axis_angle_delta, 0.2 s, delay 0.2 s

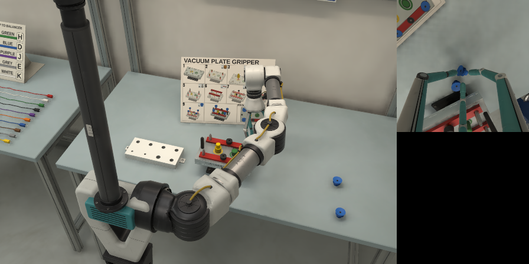R 682 -266 62, -19 -13 -97, -80 -56 23, 33, tips 0 -23 200, 20 11 200, -20 11 199. Base. Camera -538 -441 1246, 69 24 -68, 31 -95 -2

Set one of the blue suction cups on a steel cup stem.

position: 0.0 0.0 -0.6; rotation: -0.18 -0.97 0.14 0.3; gripper: 3.4; thumb: 0.0 0.0 0.0; index: 0.0 0.0 0.0; middle: 0.0 0.0 0.0
base: 0.0 0.0 0.0
